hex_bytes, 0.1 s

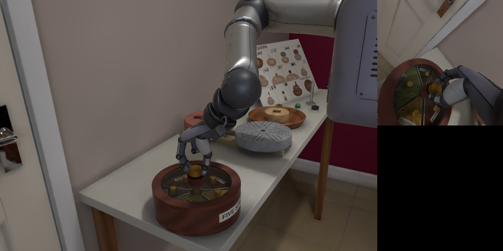R -2 319 573, 1 100 -1, -84 1 55, 23, tips 13 21 104, 20 56 105, 5 57 105, -8 36 47. Base. Camera 418, -2 36 93, 100 5 0

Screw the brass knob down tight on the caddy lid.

7FD7F48027FD805A7DE7D800800800800800800800800800800800800800800800
